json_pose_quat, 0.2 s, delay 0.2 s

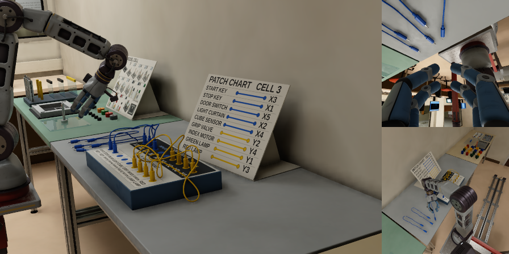R 612 -11 161, -51 42 -75, -60 -80 -3, 18, tips 18 -17 147, 18 17 147, -18 17 147, -18 -17 146. Base. Camera 219 -1824 510, 41 88 -23, 90 -43 -6
{"arm": {"position": [0.612, -0.011, 0.161], "rotation": [0.127, -0.890, 0.292, 0.327], "gripper": 0.018, "thumb": [0.018, -0.017, 0.147], "index": [0.018, 0.017, 0.147], "middle": [-0.018, 0.017, 0.147], "ring": [-0.018, -0.017, 0.146]}, "base": [0.000, 0.000, 0.000]}

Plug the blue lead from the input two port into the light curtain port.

{"arm": {"position": [0.605, 0.007, 0.088], "rotation": [0.158, -0.827, 0.313, 0.439], "thumb": [0.019, -0.018, 0.147], "middle": [-0.018, 0.016, 0.147]}}
